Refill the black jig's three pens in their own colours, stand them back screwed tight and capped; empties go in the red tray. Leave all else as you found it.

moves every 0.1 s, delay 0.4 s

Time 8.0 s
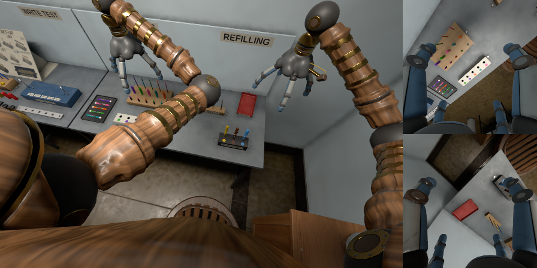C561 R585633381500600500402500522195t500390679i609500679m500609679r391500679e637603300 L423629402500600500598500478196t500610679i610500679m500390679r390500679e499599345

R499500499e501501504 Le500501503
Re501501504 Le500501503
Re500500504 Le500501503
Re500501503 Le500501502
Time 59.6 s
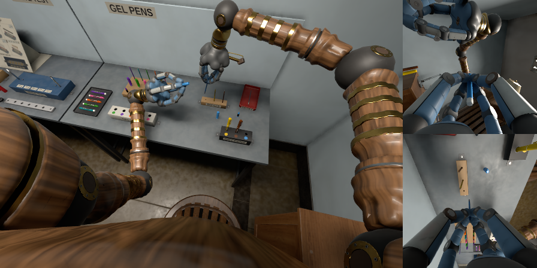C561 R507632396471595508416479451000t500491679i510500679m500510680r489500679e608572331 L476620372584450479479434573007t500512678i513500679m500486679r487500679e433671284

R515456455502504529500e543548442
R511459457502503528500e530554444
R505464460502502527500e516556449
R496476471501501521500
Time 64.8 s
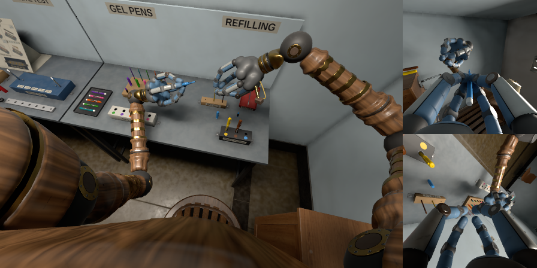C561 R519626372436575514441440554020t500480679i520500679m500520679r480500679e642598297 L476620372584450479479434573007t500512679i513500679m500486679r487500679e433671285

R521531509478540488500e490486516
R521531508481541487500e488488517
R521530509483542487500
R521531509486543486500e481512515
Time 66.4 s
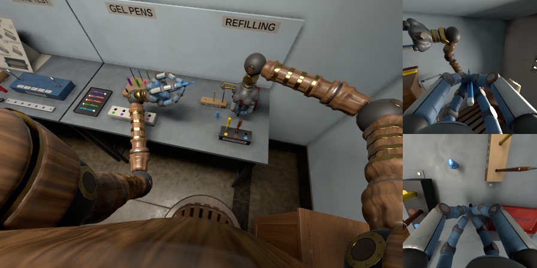C561 R549675385500600500584500554020t500480679i520500679m500520679r480500679e626595315 L476620372584450479479434573006t500512679i513500679m500487679r487500679e433671285

R500514500
R499519500
R499518499
R500513499t500502500i498500500m500498500r501500500e497505500 Li488500494m501512493r513501493
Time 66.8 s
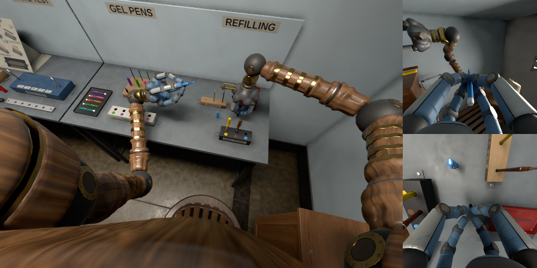C561 R549678385500600500584500554020t500480679i520500679m500520679r480500679e626597314 L476620372584450479479434573006t500512679i513500679m500487679r487500679e433671285

R500507500t500505500i494500500m500494500r505500500
Rt500505500
Rt500506500i494500499m500493499r505500500
Rt500506500i494500499m500493499r506500500
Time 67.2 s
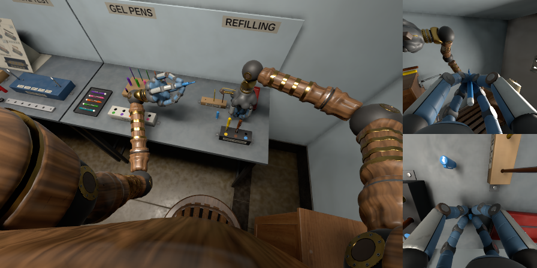C561 R549685385500600500584500554020t500481679i520500679m500520679r480500679e624600314 L476620372584450479479434573006t500513679i513500679m500487679r487500679e433671285

Rt500506500i494500500m500494500r506500500
Rt500500499i499500500m500499499r504500500
Rt500505496i495500496m500493495r505500496
Rt500507495i492500494m500490493r508500494
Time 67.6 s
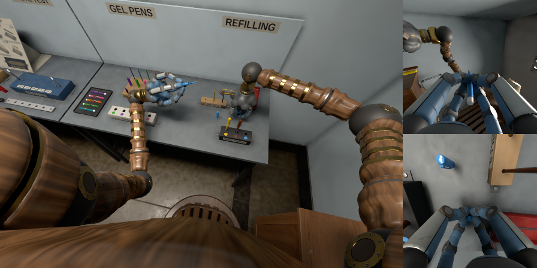C561 R549686385500600500584500554007t500487680i513500679m500514680r485500679e624600314 L476620372584450479479434573006t500513679i513501679m500487679r487500679e433671285

R500494499t500507497m500491495r507500495
R500485499t500506497i493500496
R496470496501494503500
R491456493503485508500e514484495
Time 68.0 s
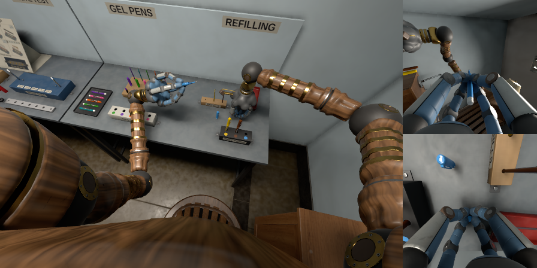C561 R549686385500600500584500554005t500488679i512500679m500513679r487500679e624600314 L476620372584450479479434573006t500513679i513501679m500487679r487500679e433671285

R484449490506475513500e520485489
R477448487509465517500e521493484
R474449484512461518500e521501480
R473449484515460519500e518506479
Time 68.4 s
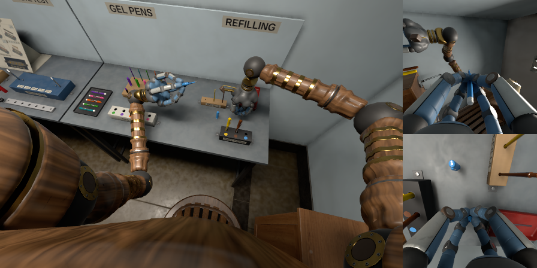C561 R547673384495600502578503563005t500488679i512500679m500513679r487500679e628596312 L476620372584450479479434573006t500513679i513501679m500487679r487500679e433671284

R472449484519461518500e515510479
R472449484522463518500e512513480
R472450484525464517500
R471450484528466516500
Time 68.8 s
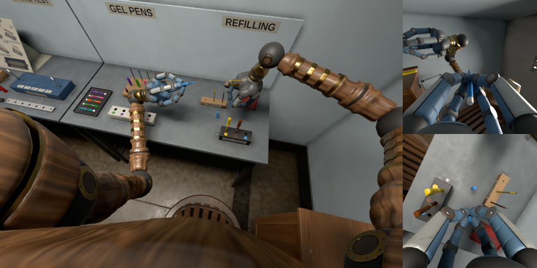C561 R535650378466594509531502595005t500488679i512500679m500513679r487500679e637594304 L476620372584450479479434573006t500513679i513501679m500487679r487500679e433671285

R471449484531468516500 Lt501493496i488498493m500511494r513500493
R471450485534470516500e497528485
R469455487534474514500
R466462489532479512500
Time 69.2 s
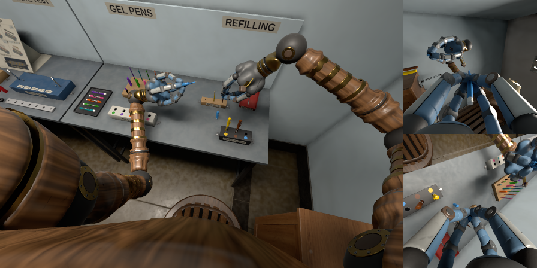C561 R521628372439578515481467592005t500488679i512500679m500513679r487500679e641601296 L476620372584450479479434573006t500513679i513501679m500487679r487500679e433671285

R469478494522486509500
R476495499511494505500
R485502501
hold
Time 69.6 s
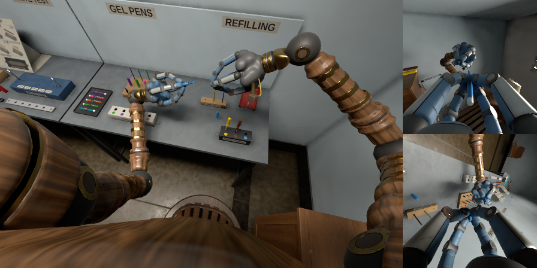C561 R506606366417552520461421547005t500488679i512500679m500513679r487500679e638612293 L476620372584450479479434573006t500512679i513500679m500487679r487500679e432671285

R500499499500500501500
hold
hold
R498501499508496498500e500497502
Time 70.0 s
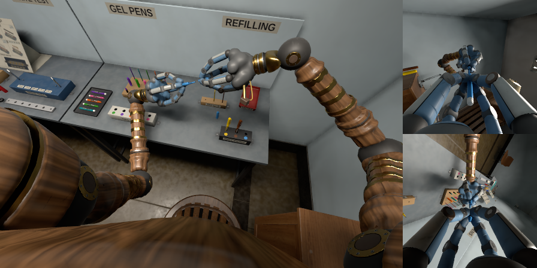C561 R501606366415549520462417542005t500488679i512500679m500513679r487500679e635616294 L476620372584450479479434573006t500512679i513500679m500487679r487500679e433671285

R495502500518490495500
R493503500526485494500
R492504500531482493500e496500504
R492504500533481492500
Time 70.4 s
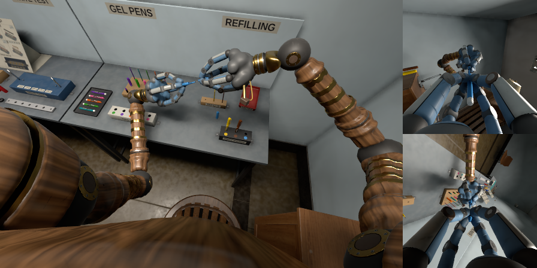C561 R500606366415549520461416537005t500488679i512500679m500513679r487500679e635616294 L476620372584450479479434573006t500512679i513500679m500487679r487500679e433671285

R492504501534481492500
R492503501534481492500
R494502500534481492500e498498504
R496502498534481492500e501496502
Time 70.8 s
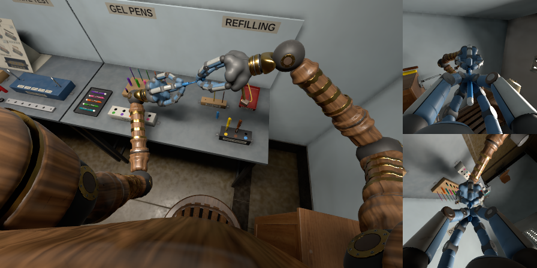C561 R497608367415549520448416486005t500488679i512500679m500513679r487500679e633616296 L476620372584450479479434573006t500512679i513500679m500487679r487500679e433671285

R498501497534481492500e501498501
R499500498534481492500
R499501500534481492500
R499500501534480492500e500497502
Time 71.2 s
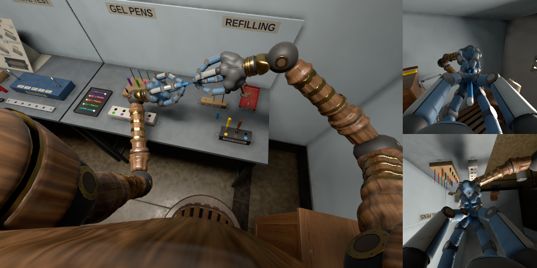C561 R495610368415549520452444432005t500488679i512500679m500513679r487500679e632615297 L476620372584450479479434573006t500512679i513500679m500487679r487500679e433671285

R499500501534480492500
R498500501534481493500e500497502
R496500499534481493500
R496500499531483493500
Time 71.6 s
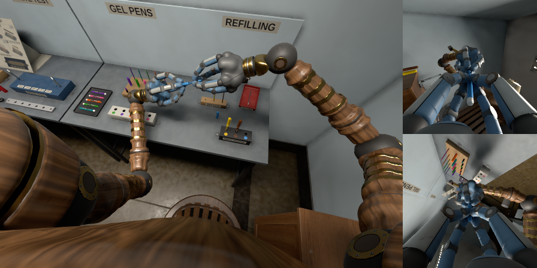C561 R494610368415549520473493404005t500488679i512500679m500513679r487500679e633614298 L476620372584450479479434573006t500512679i513500679m500487679r487500679e433671285

R495501499527485494500
R496501499517490496500
R499500499
R501499499501500500500
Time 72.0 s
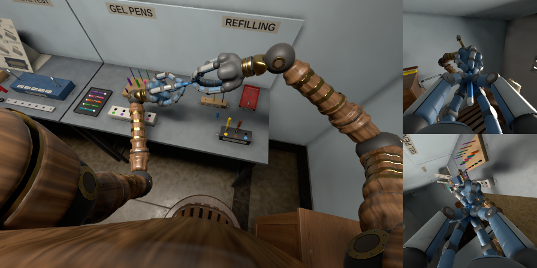C561 R493610368415548520503543410005t500488679i512500679m500513679r487500679e632614298 L476620372584450479479434573006t500512679i513500679m500487679r487500679e433671285

hold
hold
R498500499495503501500 L500499499508495498500
R496501500487507503500e498500502 L500499499518490496500
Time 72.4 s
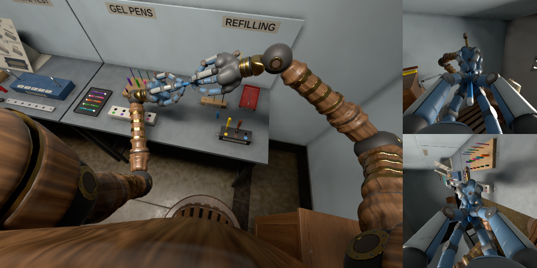C561 R492611368415548520513556418005t500488679i512500679m500513679r487500679e632614299 L476620372584450479479434573006t500512679i513500679m500487679r487500679e433671285

R497501500480512505500e497501502 L500499499522487495500
R498501500476514506500 L500499499524486494500
R499500499474515506500 L500499499524486494500
R499499499473515506500e498502501 L499499499524487495500
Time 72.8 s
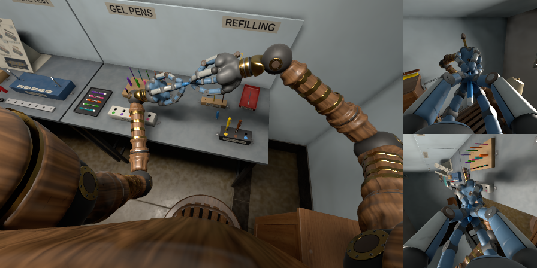C561 R491611369414548520504545411005t500488679i512500679m500513679r487500679e631614299 L476620372584451479470424557006t500512679i513500679m500487679r487500679e433671285

R499499498473515506500 L500499498524487495500
R499500499474516506500 L500499499524486494500
R499500499474516506500 L500499499524486494500
R499499498473515507500e497503500 L500499499524486495500
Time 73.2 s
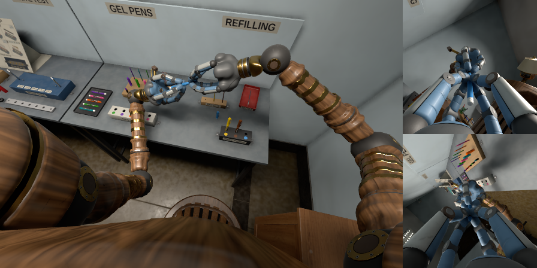C561 R490611369415548520483511402005t500488679i512500679m500513679r487500679e630615299 L476620372585451479456413524006t500512679i513500679m500487679r487500679e433671285

R499500499476514506500 L500499499524487495500
R500500499479512505500 L500499498524487494500
R499500498487507503500 L500499499517491496500
R499499499495503501500 L500499499
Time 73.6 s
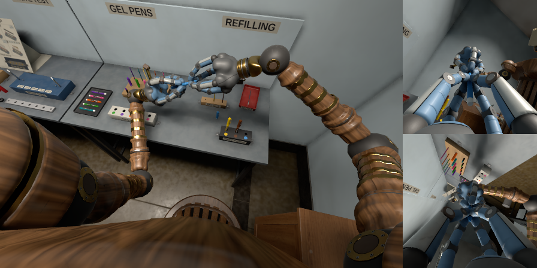C561 R490612369415548521461469413005t500488679i512500679m500513679r487500679e629617299 L476620372585452479448417481006t500512679i513500679m500487679r487500679e433671285

R500499499 L500499499501499500500
hold
Rt501505497i493501496r506499497
R500499499491505502500 L500499498509495498500i488500493m501511494r513499493
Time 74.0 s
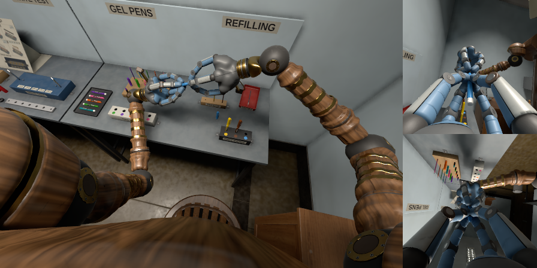C561 R490612369415548521453450427005t500488679i512500679m500513679r487500679e628618299 L476620372585452478448428455006t500512679i513500679m500487679r487500679e434671286

R500499499479512505500e498502501 L500499498521488495500
R499500499470517508500 L500499499530483492500
R500500499464521509500 L501499499536479491500
R500499499462522509500e496505500 L501499499539478491500
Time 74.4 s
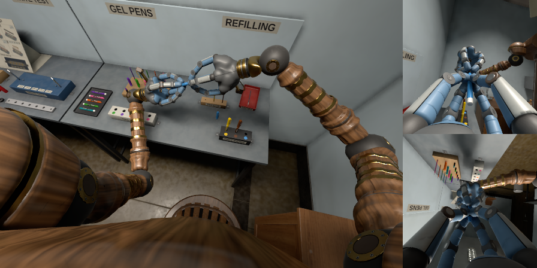C561 R490612369415548521452445432005t500488679i512500679m500513679r487500679e628619299 L476620372585452479449431449006t500512679i513500679m500487679r487500679e434671286

R499499498461522509500 L500499498539478491500
R499500498461523509500 L500500498539478490500
R500500499461523509500e494507500 L500500499539477490500
R500499499462522510500 L500499499539477491500
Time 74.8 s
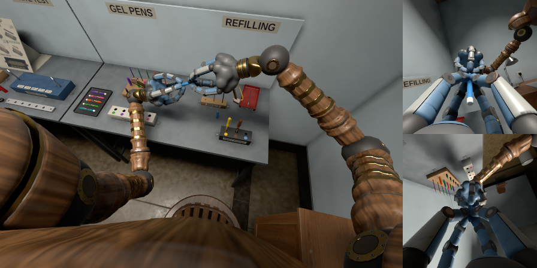C561 R490612369415548521448416485005t500488679i512500679m500513679r487500679e627621299 L476620372585452480464475410006t500512679i513501679m500487679r487500679e434671285

R500499499462522510500e494506500 L501499498539478491500
R499499499461523509500 L500499498539478491500
R499499499461523509500 L500499499539477490500
R500500499461522510500e493508499 L500499499539477490500
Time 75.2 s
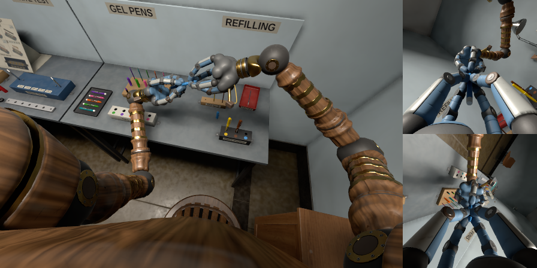C561 R490612369416549521467421551005t500488679i512500679m500513679r487500679e624624298 L476620372585452480499536407006t500512679i513501679m500487679r487500679e435671285

R500500499462522510500 L500500499539478491500
R500499499462523509500 L501499499539478491500i488498494r513501493e497499502
R500499499461523509500i493500496m501491495r506501496 L501499499539478491500
R499500498461522510500e493507499 L500499499539477491500
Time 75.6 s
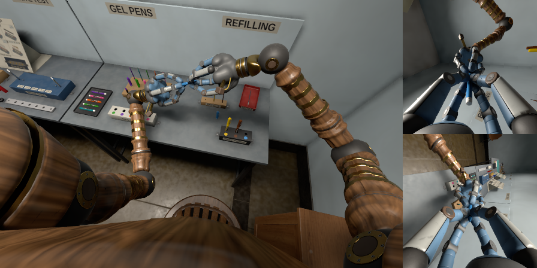C561 R490612369416550521502464593005t500488679i512500679m500513679r487500679e621627298 L476620372585451481534579448006t500512679i513501679m500487679r487500679e436671284

R500500499462522510500 L500499499539477490500
R500499499462523509500 L500499498539478490500
R500499498461523509500e492507500 L501499498539478491500
R500500499461523510500 L500499499539477491500
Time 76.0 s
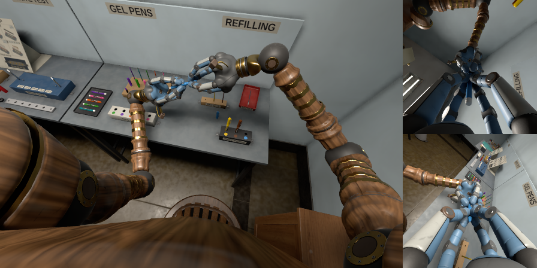C561 R490612369416550520536524590005t500488679i512500678m500513679r487500678e618630298 L476620372585451480552584515006t500512679i513500679m500486679r487500679e435671285

R500500499461522510500e492507499 L500499499538477490500
R500499498464520509500 L500499499536479491500
R500499499469519507500t501505498i494500497m500492496r505500498 L501499499532482492500
R500499499480513505500t500502499i497500499m500496498r502500499 L500499499520488495500
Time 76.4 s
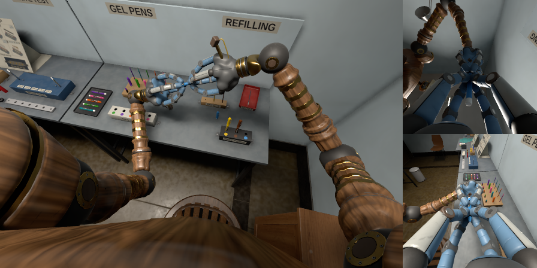C561 R490612369415549520553573543005t500488679i512500678m500513679r487500678e614634297 L476620372584450480546548574007t500512679i513500679m500486679r487500679e436671285

R500500499492505502500t500500499i501500500m500501500r500500499 L500499499508495498500
Rt500499500r499500500
R500499498t500498500i502500500m500502500r498500500
Rt500498500i502500500m500502500r498500500
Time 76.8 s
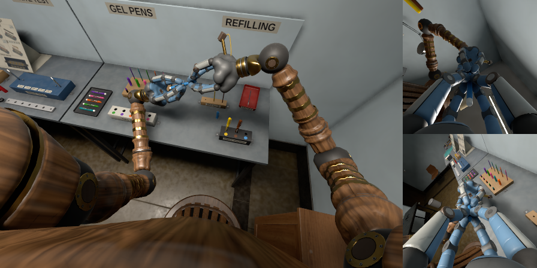C561 R490612369415549520548587492006t500488679i513500679m500513679r487500679e611637296 L476620372584450479526504596007t500512679i513500679m500486679r487500679e436671286

Rt500496500i504500500m500504500r496500500
Rt500496500i504500500m500504500
R500499499
hold
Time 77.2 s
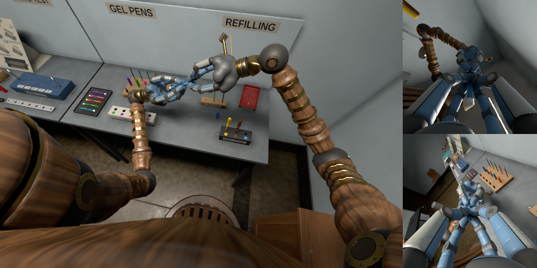C561 R490612369415549520548587490010t500485679i515500679m500515679r485500679e611637296 L476620372584450479525503597007t500512679i513500679m500486679r487500679e436671286

hold
R500499499509495498500 L500500498491505502500
R500499499521487495500e506493502 L500500498478512505500i487499493m500511494r513499493
R500500498531482493500m500500499 L500499499469518508500
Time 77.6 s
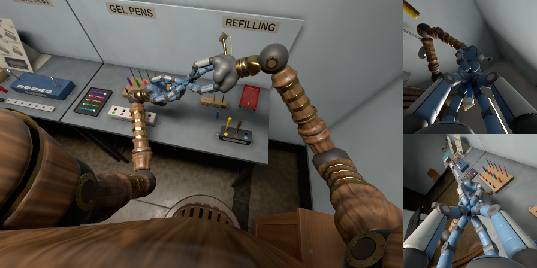C561 R490612369415549520548587490018t500481679i518500679m500519679r481500679e611637297 L476620372584450479525503597007t500512679i513500679m500486679r487500679e436671286

R501500499536479492500e508493502 L500499499464521509500
R501499499538478491500 L500499498462521509500
R500499499539477490500 L500499498461521509500
R499499498539477491500e507491502 L500499499461522509500
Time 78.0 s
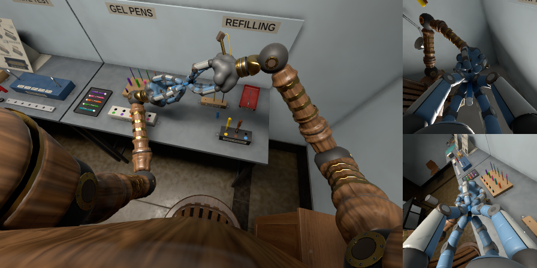C561 R489612369415549520553582523018t500481679i518500679m500519679r481500679e613635297 L476620372584450480540532586007t500512679i513500679m500486679r487500679e436671285

R500499499539477491500 L500499499461522509500
R501499499539477491500 L500499499461522510500
R500500499538477491500e507492502 L500499498461522510500
R500500499538478491500 L500499499461522509500
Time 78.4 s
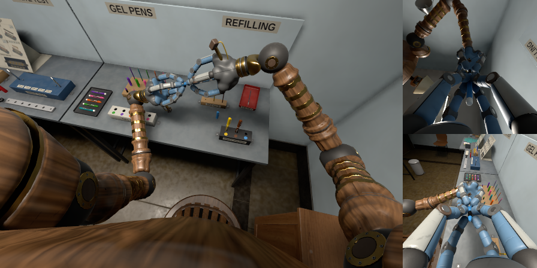C561 R489612369415549520541536584018t500481679i518500679m500519678r481500679e617632298 L476620372585450482553580528007t500512679i513500679m500486679r487500679e436671284

R501499499539478491500 L500499499461522509500
R500499498539477491500e507492502 L500499499461522509500
R500499499539477491500 L500498498461522509500
R500499499539477491500 L500499499461522509500
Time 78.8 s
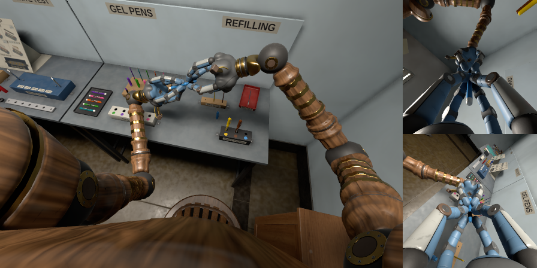C561 R490612369416550520513484598018t500481679i518500679m500519678r481500679e619629298 L476620372586452483541585468007t500512679i513500679m500486679r487500679e435671283

R500499498538477491500e506491503 L500499499461522509500
R500499499538477491500 L500499499461522509500
R500499499539477491500 L500499499461522509500
R500499499539478491500e505492502 L500499499461522509500
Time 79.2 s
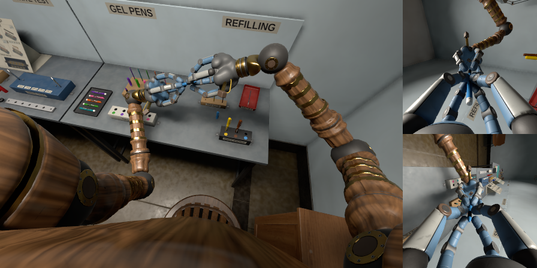C561 R489612369415549520476432569018t500481679i518500679m500519678r481500679e622626299 L476620372587454482510552415007t500512679i513500679m500486679r487500679e435671284

R500500499539478491500 L500499499461522509500
R500500498539477491500 L500499499461522509500
R500499498539477491500e504492502 L500499499461522509500t501494497r513501493
R500499499539477491500 L500499499461521510500
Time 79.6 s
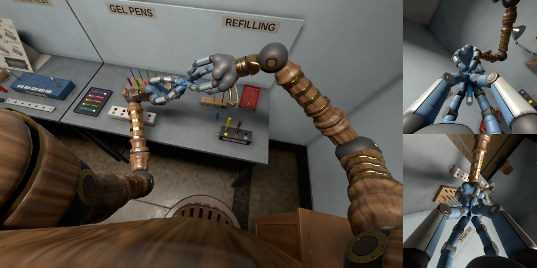C561 R489612369415550520451413508018t500481679i518500679m500519678r481500679e625622300 L476620372587454480475494403007t500512679i513500679m500486679r487500679e434671285

R500499499538477491500 L501499499461522510500
R500499499538478491500e504493502 L501499499461522509500
R500499499539478491500 L500499499461521509500
R500499498539477491500 L500500499461521509500
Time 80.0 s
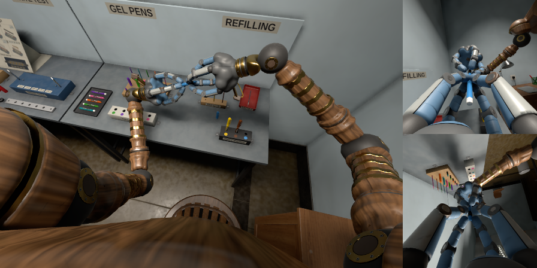C561 R489612369415550519449436442018t500481679i518500679m500519678r481500679e627619300 L476620372586455479452438438007t500513679i513500679m500486679r487500679e433671286

R500499498539477491500e503494502 L500500499461522509500
R500500499539477491500 L500499499461522509500
R501500499537478491500 L500499499463521509500
R500499499533480492500e503494501 L501500499466519508500
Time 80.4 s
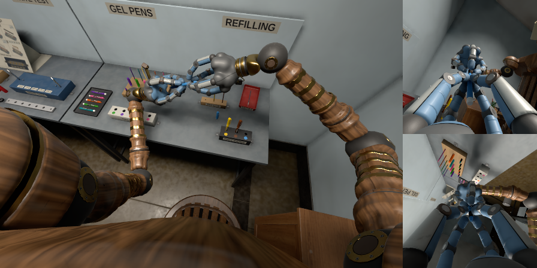C561 R489612369416550519476498403018t500481679i518500679m500519678r481500679e628616301 L476620372585453478454412511007t500513679i513500679m500486679r487500679e433670286

R500499499527484494500 L500500499473515507500
R500499499515492497500 L500499498486508504500
L500499498496502501500
R500499498500500500500
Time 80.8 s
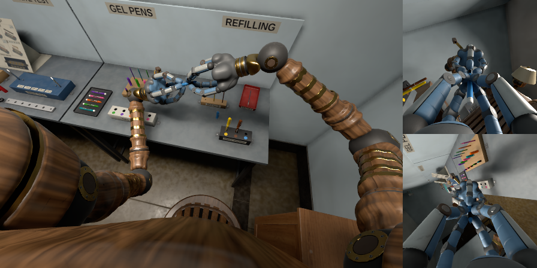C561 R489612369416550519507545411018t500481679i518500679m500519678r481500679e630613302 L476620372585452477474426562007t500513679i513500679m500486679r487500679e432670286

hold
hold
Rt500502499i499500500r501500500
Rt500506499i495500500m500496500r505500500
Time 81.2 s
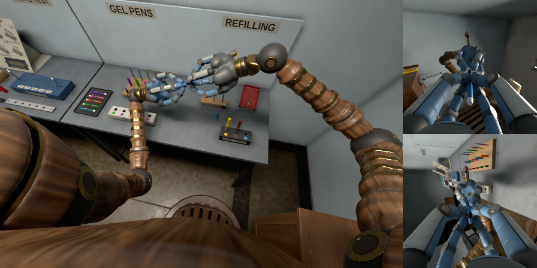C561 R489612369416550520514556419018t500481679i518500679m500519678r481500679e630613301 L476620372585452478482434573007t500513679i513500679m500486679r487500679e432671286

Rt500505500
Rt500504500i495500500m500496500r505500500
Rt500504500i494500500m500495500r505500500
Rt500505500i494500500m500499500r501500500
Rt500501499i497500498m500498498r503500498
Rt500503497i493500495m500493496r508500495
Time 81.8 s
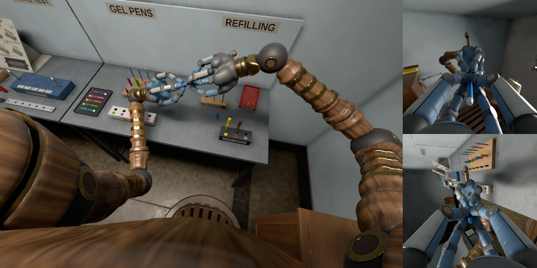C561 R489612369416550520514556418009t500487679i514500679m500516679r485500679e630613301 L476620372585452478481434573007t500513679i513500679m500486679r487500679e432670286

R500500499m500492496 Lt501494496i487499492r513499493
R500499499492505502500m500494497 L500499499509495498500
R500499499480511504500 L500499499521488496500
R500499499470517506500t500504498m500494497e498500503 L500499499530483494500
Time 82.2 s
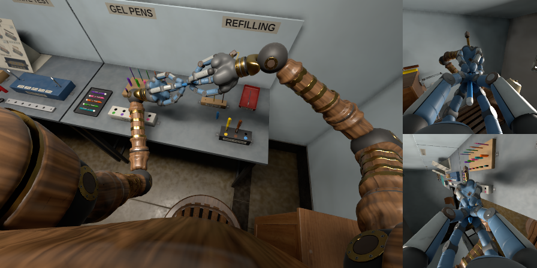C561 R489612369416550520514556418006t500488678i512500679m500514679r487500679e630613301 L476620372585452478481434573007t500513679i513500679m500486679r487500679e432670286

R500499499464521507500i493500496 L499499499537479492500
R500499499462522508500 L499499499540477492500
R500499499461522508500e497502501 L500499498541477492500
R500499499460522508500 L500499498541477492500
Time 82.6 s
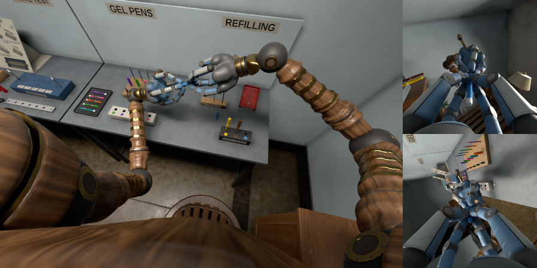C561 R489612369416551519498532405006t500488678i512500679m500514679r487500679e629614302 L476620372585453478467418547007t500513678i513500679m500486679r487500679e433670286

R500499499460522508500 L499499498541477492500
R500500499461523508500e497503501 L499499499541477492500
R500499499461523507500 L500499499541477492500
R501499498461522508500 L500500498541477492500
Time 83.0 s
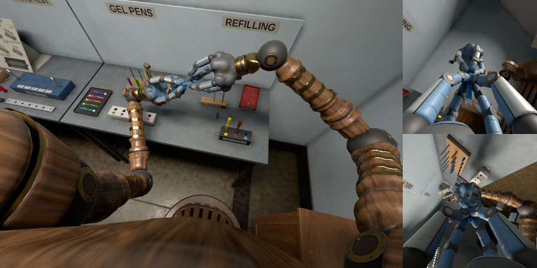C561 R489612369416551517465471411006t500488678i512500679m500514679r487500679e628615302 L476620372587456480452415478007t500513678i513500679m500486679r487500679e433671285

R500499498461522508500e498504499 L500500498540477492500
R500500499461522508500 L500500498539477492500
R501500499462522508500 L500499498539478492500
R501500499463521508500e499503498 L500500498539478492500
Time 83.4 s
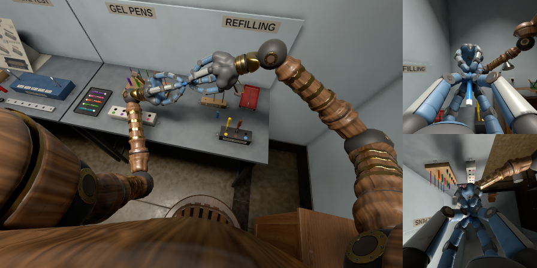C561 R489612369415550515448425460006t500488678i512500679m500514679r487500679e626617302 L476620372588456484463455419007t500513678i513500679m500486679r486500679e434671283

R500499499463521507500 L500500499539478492500
R500499499462521507500 L500500499539478492500
R500499498462522508500 L500500499540478492500
R500499498462522508500e499505497 L500500499539477493500
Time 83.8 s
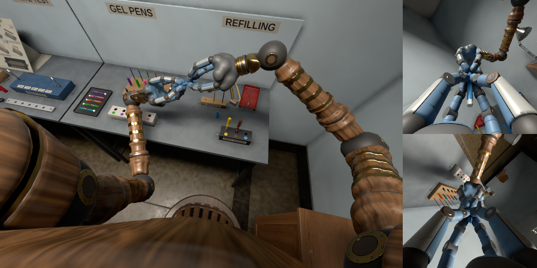C561 R489612370414549515458416534006t500488678i512500679m500514679r487500679e626619301 L476620372588453488498522402007t500513678i513500679m500486679r486500680e435672281

R500499499462521508500 L500499499539477493500
R501499499463521508500 L500499499539478492500
R501500498463522508500e499504497 L500500499539478492500
R500500498462522507500 L500500499539478492500m501511494r514500492
